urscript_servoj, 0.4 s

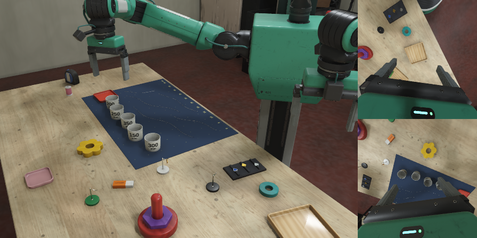R joints 14 107 1 98 112 -99 24, 434 -587 265, 5 6 -100, -25 -97 -7, 110. L joints 117 12 -99 67 -64 97 -125, 652 18 288, 0 0 -100, 0 100 0, 110. Torso joints 571. Base. Camera 1362 -148 680, -84 -20 -50, -22 97 -1
servoj([0.2385, 1.8732, 0.0227, 1.7148, 1.9605, -1.7253, 0.4136]) # right
rq_move(0) # right
servoj([2.0395, 0.2015, -1.7317, 1.1758, -1.1245, 1.6906, -2.1776]) # left
rq_move(0) # left
set_torso([0.571])
set_base([0.000, 0.000, 0.0000])

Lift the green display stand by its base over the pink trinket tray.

servoj([0.4376, 1.7928, -0.1924, 1.6305, 1.9156, -1.7034, 0.5674]) # right
set_base([0.000, 0.000, 0.0002])
